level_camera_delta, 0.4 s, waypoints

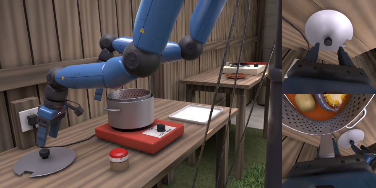R -192 233 994, -28 96 -4, 13 0 -99, 15. L -346 326 803, -33 94 8, -24 0 -97, 61. Base. Camera 423, -1 23 97, 100 6 0

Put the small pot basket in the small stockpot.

R500509501500500499485 L500500500 B500500500
